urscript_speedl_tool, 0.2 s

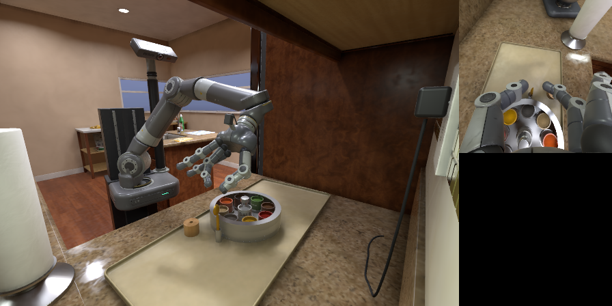R -34 199 501, -43 70 -57, -83 -6 55, 27, tips 0 -26 176, 30 114 166, 0 24 178, -30 123 158. Camera 371, 0 24 97, 100 1 0

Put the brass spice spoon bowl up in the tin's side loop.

speedl(in_tool([0.034, 0.121, -0.123, 0.46, -0.01, -0.41]), a=5)
rq_move(152)
set_thumb([0.000, -0.043, 0.000])
set_index([0.000, 0.039, -0.032])
set_middle([0.000, 0.043, 0.000])
set_ring([0.000, 0.000, 0.000])
